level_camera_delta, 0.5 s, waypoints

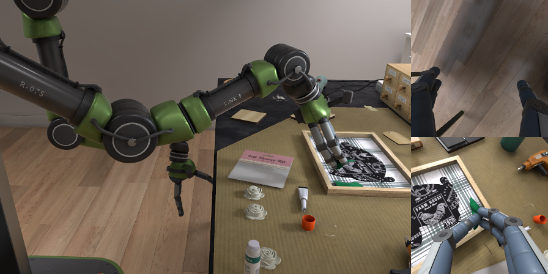R 287 369 701, 39 81 -45, -48 -23 -84, 0, tips 0 -7 146, 12 6 147, -12 6 147. L -18 674 998, 49 86 -13, -82 41 -41, 126, tips 0 75 145, 12 -74 147, -12 -74 147. Camera 1187, 0 41 91, 100 0 0

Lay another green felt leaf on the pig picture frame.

R514531506496493498500t500507497i500494498m500494498 L500500500500500500500
